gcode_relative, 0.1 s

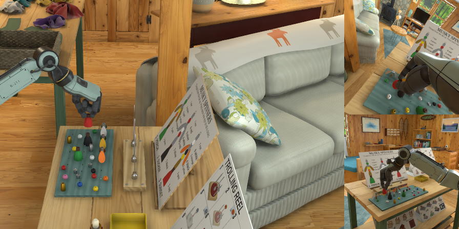R 685 64 990, 7 16 -99, 93 -35 1, 0, tips 20 42 148, 22 69 150, 8 53 80, -13 50 71. Camera 200 -1578 1865, 39 80 -45, 91 -42 5

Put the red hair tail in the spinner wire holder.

G91 G1 X4.4 Y-20.4 Z11.0
